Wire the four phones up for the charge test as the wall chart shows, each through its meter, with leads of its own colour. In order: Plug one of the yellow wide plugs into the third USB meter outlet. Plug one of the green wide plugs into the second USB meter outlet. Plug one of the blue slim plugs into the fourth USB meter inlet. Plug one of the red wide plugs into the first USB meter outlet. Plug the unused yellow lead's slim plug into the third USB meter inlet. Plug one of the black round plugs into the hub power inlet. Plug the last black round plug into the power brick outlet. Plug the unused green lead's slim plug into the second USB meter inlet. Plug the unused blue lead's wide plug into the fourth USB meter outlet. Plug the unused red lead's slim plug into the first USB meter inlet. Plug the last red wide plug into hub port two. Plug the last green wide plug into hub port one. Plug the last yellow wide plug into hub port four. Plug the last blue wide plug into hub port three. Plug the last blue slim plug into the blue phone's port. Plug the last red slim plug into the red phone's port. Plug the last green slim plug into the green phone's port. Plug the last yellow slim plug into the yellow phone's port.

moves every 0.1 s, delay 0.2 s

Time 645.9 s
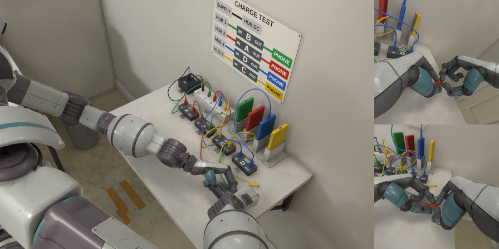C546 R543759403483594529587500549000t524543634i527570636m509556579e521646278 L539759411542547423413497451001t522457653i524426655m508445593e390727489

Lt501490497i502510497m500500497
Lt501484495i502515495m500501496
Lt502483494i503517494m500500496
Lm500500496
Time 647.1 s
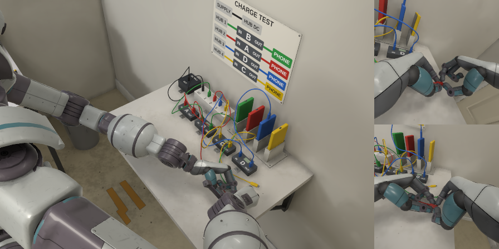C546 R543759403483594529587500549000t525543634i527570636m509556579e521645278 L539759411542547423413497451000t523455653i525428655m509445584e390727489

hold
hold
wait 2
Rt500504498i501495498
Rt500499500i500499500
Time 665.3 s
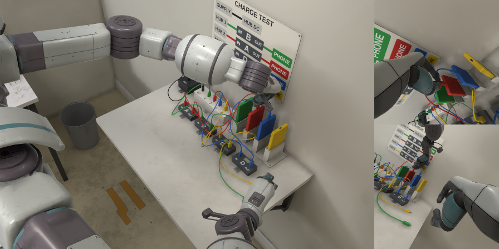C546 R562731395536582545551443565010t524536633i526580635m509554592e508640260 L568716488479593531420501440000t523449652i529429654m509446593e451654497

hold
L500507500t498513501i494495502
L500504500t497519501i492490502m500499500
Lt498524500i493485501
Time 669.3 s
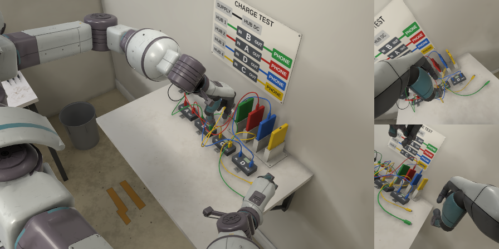C546 R562735397531586539554450568009t524537633i526578635m509554592e511641264 L529702451501600492424496435016t522468653i523417655m509445593e426665518

R500523517486500511500t500502500i500498500m499500500 L503513497484490500500t500496499i500505499m500501499
R499523516486500511500t500500501i500502501m500500501 L502514495484489499500t500499500i500501500m500501500
R500524515486500511500 L502514495484489499500t500497499i500504499m500500499e489522498
R500524516486500510500e525491542 L502515496484490500500t500502501i500499501m500500501
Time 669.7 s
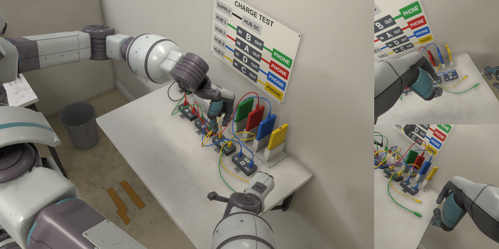C546 R562746403517596522560472575006t524539633i526577635m508554592e521639276 L530708449504595470434480428010t522464653i523421654m509446592e422675517

R500524516486501510500e523494543 L503514496484490500500t500499500i500501500
R499522515487501510500e521494543 L502514496484490499500t500494499i501506499m500500498
R499515509491500507500e514497529 L501515496484490499500t500500501i500499500m499500500
L501514496484489499500m500500501
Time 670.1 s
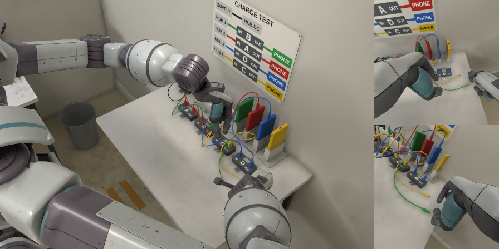C546 R561756408503600503563495578007t524538633i526578635m509554593e530636293 L532713446510586451444464425007t522462653i524423654m509446592e417683515

L501513495484489500500
L501514493485490500500t500501500
L502515494485490500500
L502516495484490500500
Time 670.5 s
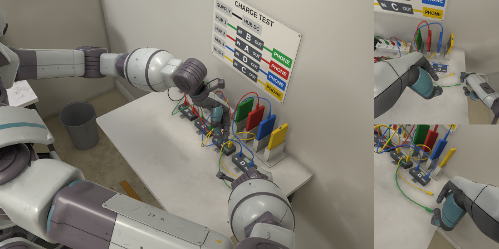C546 R561756409501600500562499578007t524538633i526578635m509554593e531636296 L533718443519573435455447428011t521464654i523420655m509446593e412694513

L502516496484489499500
L501516495484489499500
L501515493484490500500
L501515493484490500500e483521489
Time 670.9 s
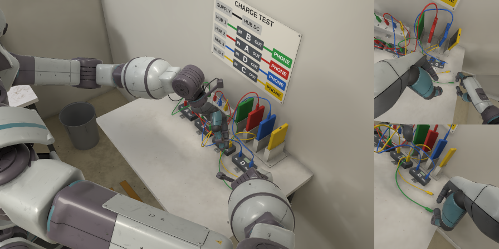C546 R561757409501600500562500578007t524538633i526578635m509554593e531636296 L534723441528560425464434434011t521464654i523420655m509446593e407701510

L501515494484490499500
L501515495485490499500
L501510496490493500500
hold
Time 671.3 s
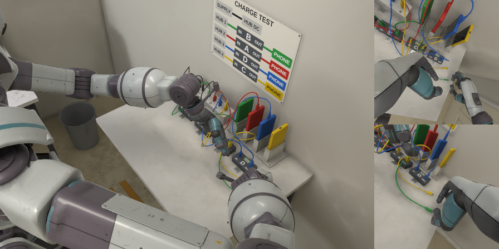C546 R561757409501600500562499578007t524538633i526578635m509554593e531636296 L535729438541539418473419448011t521464654i523420655m509446593e398713503

hold
hold
hold
hold
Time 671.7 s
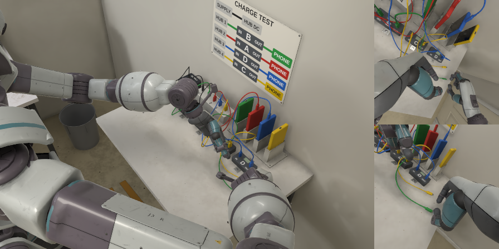C546 R561757409501600500562500578007t524538633i526578635m509554593e531636296 L535730437543537417474417450011t521464654i523420655m509446593e397714502

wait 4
L501499500
hold
hold
hold
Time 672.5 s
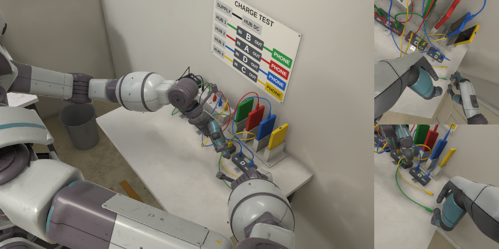C546 R561757409501600500562500578007t524538633i526578635m509554593e531636296 L535730437543537417474417450011t521464654i523420655m509446593e397714502

R500511500500501500500e499512501 L502506494
R499522500500502500500e499522501 L504512489
R499527499499502500500e500523503 L506517486
R500522500e500517504 L506516487
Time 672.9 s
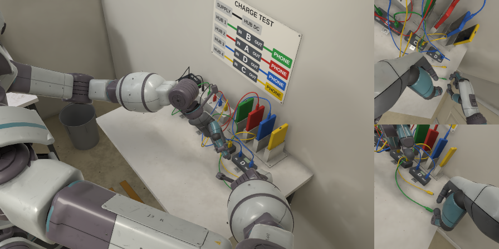C546 R561761409501600500563500577007t524538633i526578635m509554593e531640296 L536732435543537417474417450011t521464654i523420655m509446593e398715501

R501514501e500510504 L505507492
R500511500 L501502497
L498502499500500500500
L499500500
